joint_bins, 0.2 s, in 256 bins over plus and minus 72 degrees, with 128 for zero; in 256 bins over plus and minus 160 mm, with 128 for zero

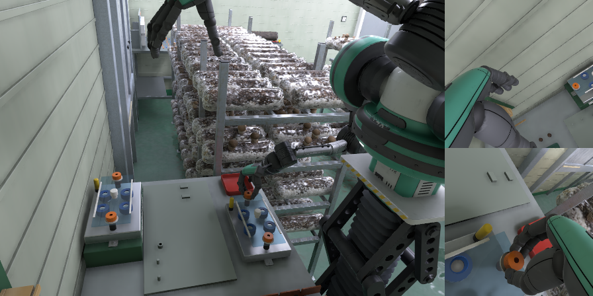R joints -27 14 -12 129 -28 -88 73, 292 -259 83, 1 1 -100, 56 -83 -1, 20, tips 16 28 125, 24 64 125, 7 62 125, -10 42 56, -22 41 51. L joints 121 5 -86 61 -97 90 -124, 533 -50 606, 0 0 -100, -100 0 0, 96, tips 15 12 123, 21 -106 124, 4 -106 125, -13 -107 122, -28 -104 102. Torso joints 448. Base. Camera 603 526 720, -22 -85 -48, -97 22 6

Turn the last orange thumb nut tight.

128 128 128 128 128 128 128 13 128 128 128 128 128 128 128 128 128 128 128 128 128 128 128 128 128 128 128 128 128 128 255 128 128 128 128 128 128 128 128 128 128 128 128 128 128 128 128 128 128 128
